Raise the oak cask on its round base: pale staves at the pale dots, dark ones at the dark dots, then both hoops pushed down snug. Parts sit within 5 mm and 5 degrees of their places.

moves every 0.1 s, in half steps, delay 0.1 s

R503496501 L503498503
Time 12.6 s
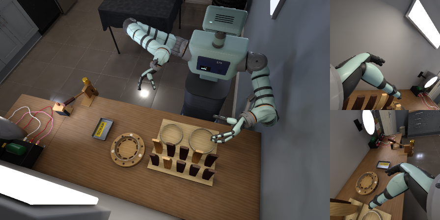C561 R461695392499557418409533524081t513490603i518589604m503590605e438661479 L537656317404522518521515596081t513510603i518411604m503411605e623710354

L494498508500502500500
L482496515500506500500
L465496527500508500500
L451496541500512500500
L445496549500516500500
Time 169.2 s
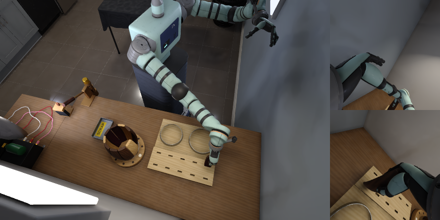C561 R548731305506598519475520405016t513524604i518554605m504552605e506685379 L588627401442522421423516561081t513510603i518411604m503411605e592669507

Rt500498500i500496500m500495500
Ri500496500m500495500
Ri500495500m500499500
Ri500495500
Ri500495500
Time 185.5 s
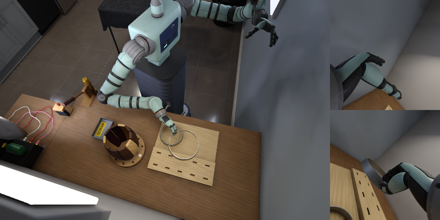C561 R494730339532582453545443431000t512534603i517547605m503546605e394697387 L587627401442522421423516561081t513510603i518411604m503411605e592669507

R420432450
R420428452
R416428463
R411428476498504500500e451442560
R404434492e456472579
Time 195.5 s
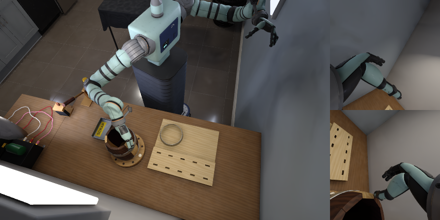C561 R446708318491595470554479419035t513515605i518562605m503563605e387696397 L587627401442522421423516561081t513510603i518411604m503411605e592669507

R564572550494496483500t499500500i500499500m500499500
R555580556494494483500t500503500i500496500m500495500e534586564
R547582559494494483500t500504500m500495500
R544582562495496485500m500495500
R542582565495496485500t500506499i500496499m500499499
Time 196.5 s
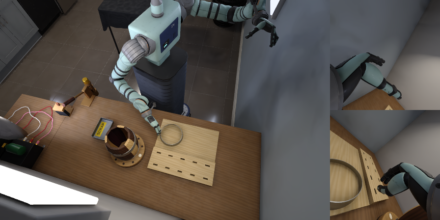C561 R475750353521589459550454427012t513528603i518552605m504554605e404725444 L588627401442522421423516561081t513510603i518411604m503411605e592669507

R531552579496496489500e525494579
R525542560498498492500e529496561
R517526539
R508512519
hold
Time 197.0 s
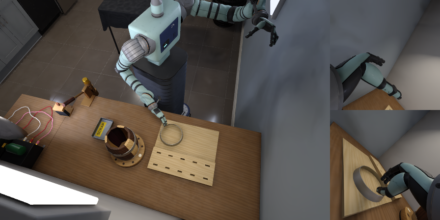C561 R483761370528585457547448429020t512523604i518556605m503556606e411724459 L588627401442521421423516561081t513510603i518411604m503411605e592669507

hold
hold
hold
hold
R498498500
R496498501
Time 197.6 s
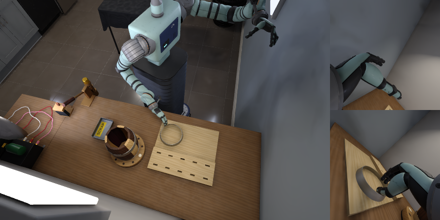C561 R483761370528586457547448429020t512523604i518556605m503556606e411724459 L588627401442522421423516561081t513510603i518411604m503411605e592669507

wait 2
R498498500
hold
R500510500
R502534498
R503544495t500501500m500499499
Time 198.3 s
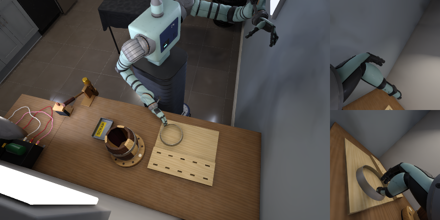C561 R482763369528586457548448429020t512523604i518556605m503556606e412725458 L588627401442522421423516561081t513510603i518411604m503411605e592669507

R502542498t501505499i500497499m500497499
R500528500t500501500i500499500m500498499
R500510500t500503500i500498500
Rt501507498i500495499m500497499
Rt502513496i500491497m500495498
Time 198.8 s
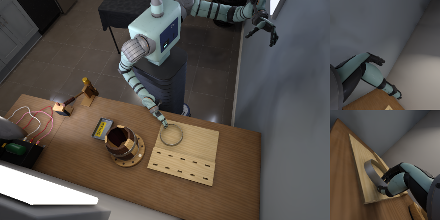C561 R483771369528586457547448429013t513528603i518554605m504553605e414726458 L588627402442521421423516561081t513510603i518411604m503411605e592669507

Rt501510497i500493498m500496499
Rt501508497i500494498m500497499
Rt501507497m500497499
Rt501508497i499493498m500496499
R498492502
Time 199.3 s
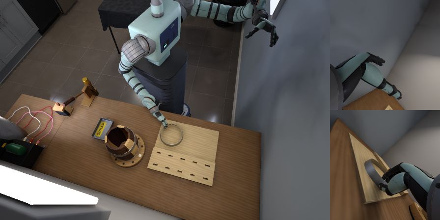C561 R483772369528586457547449429003t514535601i518550604m503550604e414726458 L588627401442522421423516561081t513510603i518411604m503411605e592669507

R498486502m500496499
R498478500t501509497i500493498m500496499
R498468500
R498460502m500495498
R498458502t502510496i500492497m501494497
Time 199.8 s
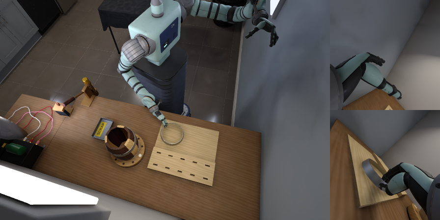C561 R483767369528586457548449428002t513534602i518549604m503550605e412725458 L588627401442522421423516561081t513510603i518411604m503411605e592669507

R498462502
R500468502
R500478500
R498488500
hold
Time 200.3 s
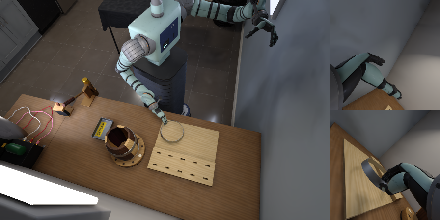C561 R483759369528586457548449428001t513535602i518548604m504549605e410724458 L588627401442522421423516561081t513510603i518411604m503411605e592669507

hold
R497482495
R494466483
R489458457
R483454432e466504417
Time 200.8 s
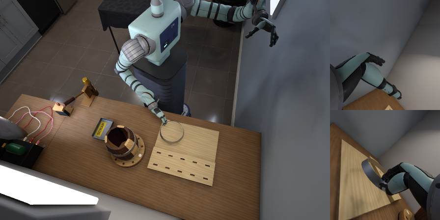C561 R482755366528586457548449428001t513535602i518548604m504549604e407725451 L588627401442521421423516561081t513510603i518411604m503411605e592669507

R476448415500502498500e462498400
R470440408500504498500e464490399
R466428417500506498500e464478408
R460418429e460464419
R449414443500504498500
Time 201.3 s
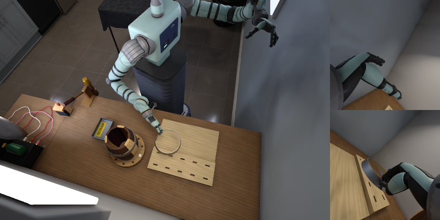C561 R475739342528586458545449427001t513535602i518548604m504549604e396719425 L588627401442522421423516561081t513510603i518411604m503411605e592669507

R441412453500506498500
R440410458t503510497m500494498
R439408462498504500500
R440408466500504500500
R437408475500504498500
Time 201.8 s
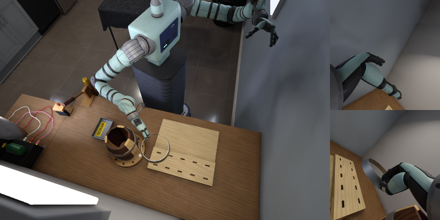C561 R458715329527587458543450425001t514535602i518548604m504549605e381697413 L587627401442522421423516561081t513510603i518411604m503411605e592669507

R425420494500506498500e461430527
R412438517e474466561
R401462536498504498500e488504588
R396482549498506498500e503532602
R400496556e517544601
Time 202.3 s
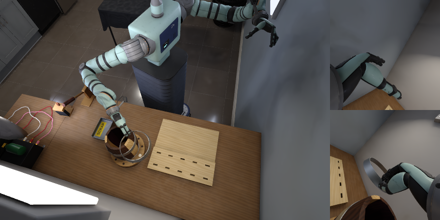C561 R435699331526587457539450422001t514535603i518548604m504549605e375689430 L587627401442522421423516561081t513510603i518411604m503411605e592669507

R408506557500502500500e529552590
R424512547e535554568
R442518537e538554545
R466526524e538554523
R484528514e535550509
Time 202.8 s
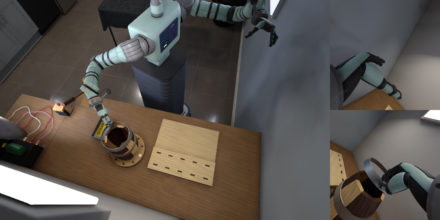C561 R414702343525587457538450422001t514535603i518548604m504548605e383703447 L587627401442522421423516561081t513510603i518411604m503411605e592669507

R495518505t502510496i499494498m500494497e523532501
Re508510498
hold
hold
Rt501511496i499491497m500493497
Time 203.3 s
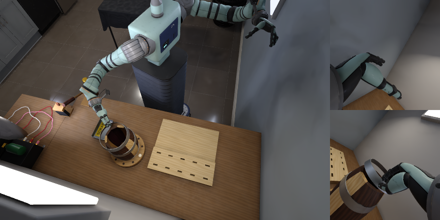C561 R413705344525587457538450422001t514535603i518548604m504548605e386707447 L587627401442522421423516561081t513510603i518411604m503411605e592669507

hold
R501496504
R503496505
Rt502512495i500493497
hold
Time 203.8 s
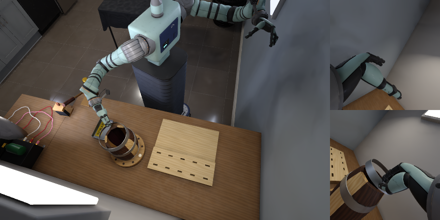C561 R413705344525587457538450422000t514534603i517547604m504547605e386707447 L587627401442522421423516561081t513510603i518411604m503411605e592669507

hold
R500500500501494504500
R500504500504486507500
R502508500504482507500
R502514500504482507500
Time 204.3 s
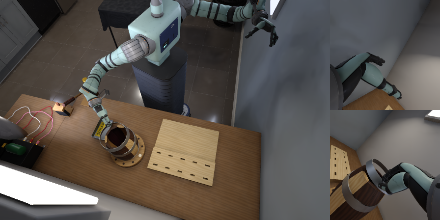C561 R413707344525589461545454424000t515535603i517548604m504547605e384705445 L587627401442522421423516561081t513510603i518411604m503411605e592669507

R502520500
R500522502500496502500t500509496i500494498m500496497
R501512504t500503499i500498499m500499499
Rt500499500i500501500m500501500
Rt500499500i500501500m500501500
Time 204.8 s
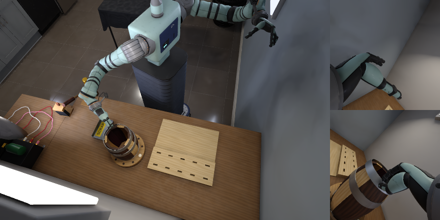C561 R413712344525590464552456426002t514534603i517549605m504548605e385706444 L587627401442522421423516561081t513510603i518411604m503411605e592669507

Rt501498500i500501500m500501500
Rt501497500i500502500m500502500
Rt500493501i500505500m500506500
Rt499490501i500509500m500509499
Rt499491501i500506500m499507500
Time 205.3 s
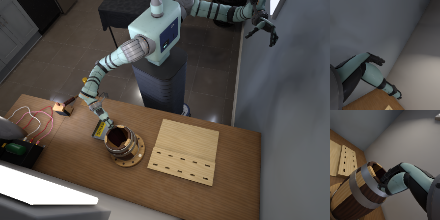C561 R413712344525590464552456426011t514529603i517553605m504553605e385706444 L587627401442522421423516561081t513510603i518411604m503411605e592669507

Rt499493501
hold
hold
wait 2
R500494502
hold
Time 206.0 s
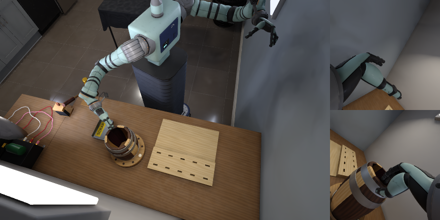C561 R413712344525590464552456426025t513521605i517558605m503558605e385706444 L587627401442522421423516561081t513510603i518411604m503411605e592669507

hold
hold
R506488491505502503500t500494500i500506500m500505500
R514480479509504506500t500490500i500510500m500509500
R519478475511504506500e478472456
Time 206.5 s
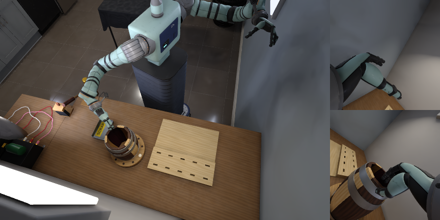C561 R415710342522592467552460424033t513517605i517562605m503562605e382702440 L587627401442522421423516561081t513510603i518411604m503411605e592669507

R517480476509502506500e488486453
R509496486505502505500e503508469
R505514497m500501500e514524489
R500514502500500500500e512520499
R499506504e506510501
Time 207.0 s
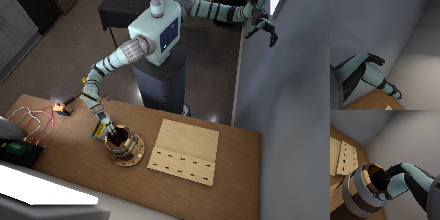C561 R417711338519594472552466422045t513510605i517568605m503567605e382704434 L587627401442522421423516561081t513510603i518411604m503411605e592669507

R499504504t500501500
R500504502
Rt500501500
hold
hold
R498484502
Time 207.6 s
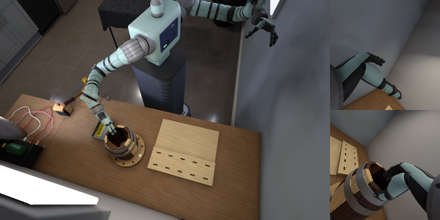C561 R417711338519594472552466422044t512511604i517568605m503567605e383705434 L587627401442522421423516561081t513510603i518411604m503411605e592669507

R498468502
R507464492499500504500
R518470480500502510500
R530484459500506520500t500499500e491478439
R542496440500506529500e498480415
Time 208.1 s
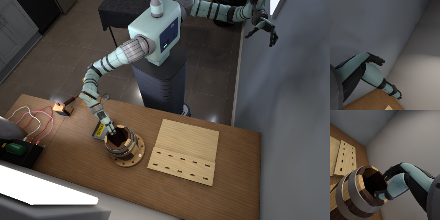C561 R420705333510595472553471420043t513512604i517568605m503567605e379698426 L587626401442522421423516561081t513510603i518411604m503411605e592669507

R547502431500506531500e504476403
R543506435500506529500
R532516456498504521500
R516526480498502511500
R505526497499502504500
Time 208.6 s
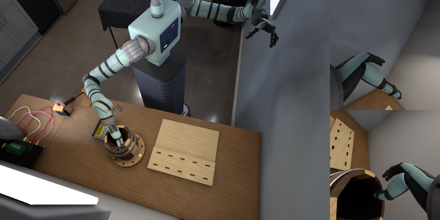C561 R429710318489595472555483418044t512511604i517568605m503568605e381694407 L588627400442522421423515561081t513510603i518411604m503411605e592669507

R499522504
R499514504
R500508502
R500506500
R500504502i500499501
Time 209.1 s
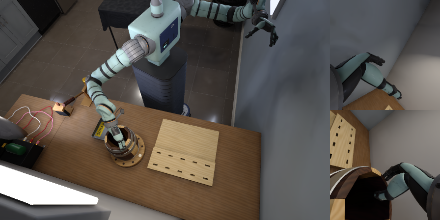C561 R429714318488595472554483418044t512511604i517568605m503568605e382697408 L587627401442522421423516561081t513510603i518411604m503411605e592669507

R501500504
hold
R499498504i501498500
Ri501497500
R498494502
R502476500
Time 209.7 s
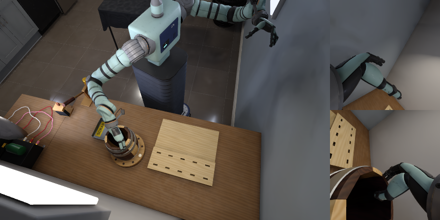C561 R429715318488595472554483418045t512511604i518569606m503568605e383697408 L587627401442522421423516561081t513510603i518411604m503411605e592669507

R506458499i500496499
R516448499i500499499
R531450502t500498500i500504500m500503500
R562464503t500492500i500510500m500508500
R589480503e522484442
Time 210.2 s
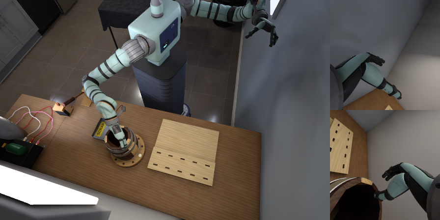C561 R437704318488595472554483418048t512509605i518570605m503570605e382689399 L587627401442522421423516561081t513510603i518411604m503411605e592669507

R601486503
R599486503
R579488504
R552490505
R526492505
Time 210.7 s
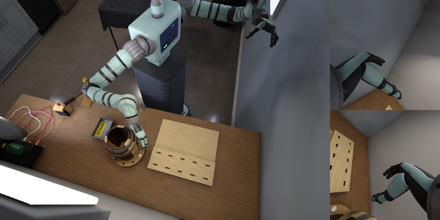C561 R460702318487595472554483418060t512503604i518575605m503575605e390683383 L588627401442522421423515561081t513510603i518411604m503411605e592669507

hold
R499496504
hold
hold
hold
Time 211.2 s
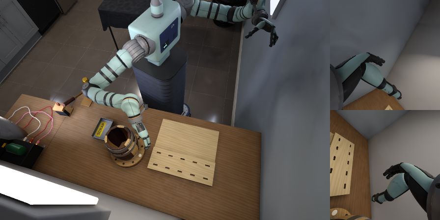C561 R461701318488595472554483418060t512503604i518575605m503575605e391683383 L587627401442522421423516561081t513510603i518411604m503411605e592669507

hold
hold
hold
hold
hold
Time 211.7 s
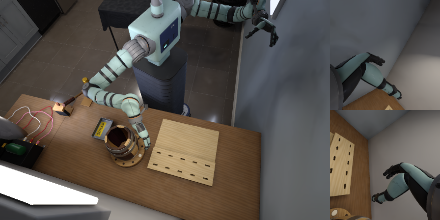C561 R461701318488595472554483418060t512503604i518575605m503575605e391683383 L587627401442522421423516561081t513510603i518411604m503411605e592669507

hold
hold
hold
hold
hold
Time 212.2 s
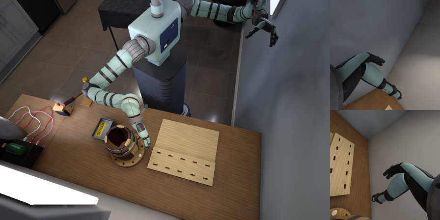C561 R461701318488595472554483418060t512503604i518575605m503575605e391683383 L587627401442522421423516561081t513510603i518411604m503411605e592669507

done
